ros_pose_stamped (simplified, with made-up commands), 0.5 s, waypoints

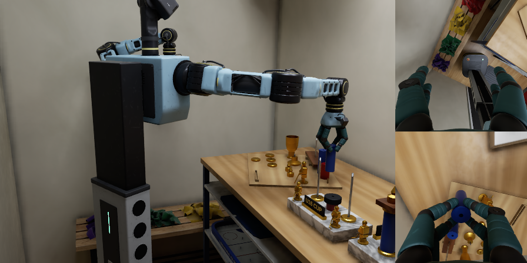R 461 -522 155, 1 0 -100, -77 64 -1, 7, tips 19 -12 130, 19 11 130, -19 12 130, -19 -12 130. L 369 241 342, 0 0 -100, 0 -100 0, 112, tips 19 66 131, 19 -66 131, -19 -66 131, -19 66 131. Base. Camera -836 -1069 534, 71 67 -23, 68 -73 -1
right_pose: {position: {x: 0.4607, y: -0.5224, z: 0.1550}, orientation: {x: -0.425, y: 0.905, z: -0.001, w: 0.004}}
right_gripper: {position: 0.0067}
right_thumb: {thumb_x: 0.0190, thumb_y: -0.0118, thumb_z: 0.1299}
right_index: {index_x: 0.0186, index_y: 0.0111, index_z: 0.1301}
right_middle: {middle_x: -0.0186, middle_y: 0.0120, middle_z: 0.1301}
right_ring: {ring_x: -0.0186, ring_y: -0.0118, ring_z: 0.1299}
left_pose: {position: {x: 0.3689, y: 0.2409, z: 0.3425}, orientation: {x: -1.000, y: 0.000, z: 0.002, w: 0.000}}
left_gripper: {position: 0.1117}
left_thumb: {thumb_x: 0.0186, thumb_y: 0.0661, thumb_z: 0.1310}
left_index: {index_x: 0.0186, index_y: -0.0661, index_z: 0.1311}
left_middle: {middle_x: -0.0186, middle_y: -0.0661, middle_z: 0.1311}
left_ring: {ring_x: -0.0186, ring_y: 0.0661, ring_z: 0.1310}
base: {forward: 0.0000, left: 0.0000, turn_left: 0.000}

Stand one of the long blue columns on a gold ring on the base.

right_pose: {position: {x: 0.3483, y: -0.5956, z: 0.2288}, orientation: {x: -0.304, y: 0.953, z: 0.000, w: 0.001}}
right_gripper: {position: 0.0000}
right_thumb: {thumb_x: 0.0190, thumb_y: -0.0039, thumb_z: 0.1269}
right_index: {index_x: 0.0186, index_y: -0.0009, index_z: 0.1251}
right_middle: {middle_x: -0.0186, middle_y: -0.0002, middle_z: 0.1240}
right_ring: {ring_x: -0.0186, ring_y: 0.0001, ring_z: 0.1249}
left_pose: {position: {x: 0.3686, y: 0.2410, z: 0.3426}, orientation: {x: -1.000, y: -0.001, z: 0.001, w: 0.000}}
base: {forward: 0.0001, left: 0.0001, turn_left: 0.001}
